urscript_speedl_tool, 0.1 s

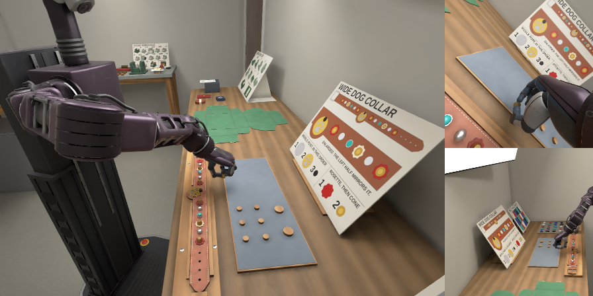R -11 414 576, 0 100 0, 98 0 19, 2, tips 14 28 91, 15 49 92, 5 36 58, -8 34 51, -18 34 46. Camera 1339, -2 48 88, 100 4 0

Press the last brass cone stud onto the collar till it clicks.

speedl(in_tool([0.211, -0.080, 0.000, 0.00, -0.01, -0.07]), a=5)
rq_move(254)
set_thumb([0.000, 0.000, 0.000])
set_index([0.000, 0.000, 0.000])
set_middle([0.000, 0.000, 0.000])
set_ring([0.000, 0.000, 0.000])
set_little([0.000, 0.000, 0.000])
